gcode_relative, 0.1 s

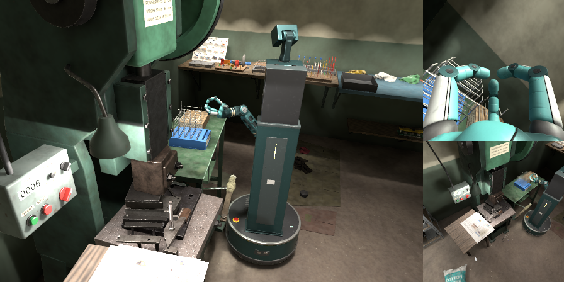R 13 442 1067, -2 95 33, 95 -9 31, 16, tips 0 -16 137, 14 8 137, -14 8 137. Base. Camera -1722 163 1754, 87 12 -47, 15 -99 3

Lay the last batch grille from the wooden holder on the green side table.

G91 G1 X8.1 Y9.4 Z11.1 A3.1 B-7.2 C-0.2 S16.3
